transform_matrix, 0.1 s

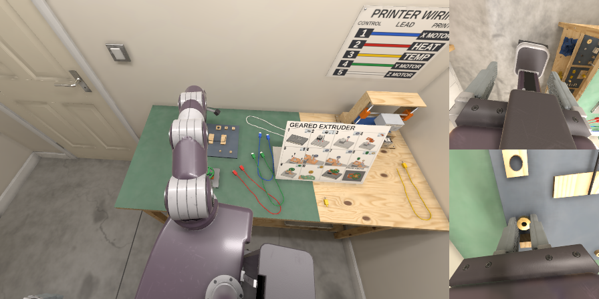R 197 -709 873, -1 0 -100, -17 98 0, 24. L 387 145 1072, 0 0 -100, 0 -100 0, 94. Base. Head -79 58. Camera -46 -71 1701, 10 -52 -85, -98 -18 0
right matrix: -0.985 -0.173 -0.007 0.197 -0.173 0.985 -0.003 -0.709 0.008 -0.002 -1.000 0.873; gripper: 0.024
left matrix: 1.000 0.000 -0.001 0.387 0.000 -1.000 0.000 0.145 -0.001 0.000 -1.000 1.072; gripper: 0.094
base: 0.000 0.000 0.000
head: -1.386 1.015

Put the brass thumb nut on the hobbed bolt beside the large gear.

right matrix: -0.985 -0.173 -0.007 0.197 -0.173 0.985 -0.004 -0.708 0.007 -0.003 -1.000 0.883; gripper: 0.000
left matrix: 1.000 0.000 -0.002 0.388 0.000 -1.000 0.000 0.145 -0.002 0.000 -1.000 1.072
